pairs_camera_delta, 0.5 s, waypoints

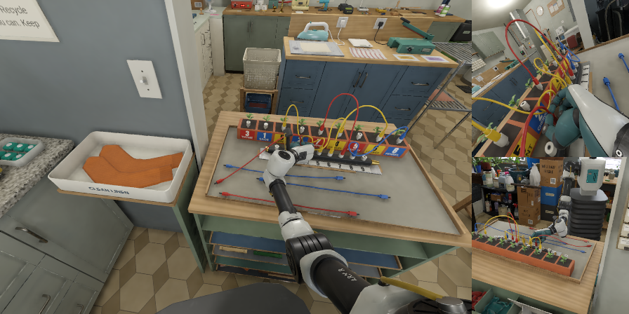R 272 -57 846, 9 -35 93, 100 6 -7, 0, tips 20 37 105, 20 54 107, 7 43 65, -10 41 58, -22 41 52. Base. Head -12 45. Camera 645, 0 -70 -72

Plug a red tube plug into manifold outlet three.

position x=+0 y=+9 z=+5 rotation rx=-1.0 ry=-0.2 rz=+0.3 thumb thumb_x=-1 thumb_y=+13 thumb_z=-7 index index_x=+2 index_y=-14 index_z=-8 middle middle_x=+0 middle_y=+1 middle_z=-2 ring ring_x=+0 ring_y=+1 ring_z=-2 little little_x=+0 little_y=+0 little_z=-1 | base forward=+0 left=+0 turn_left=+0.0
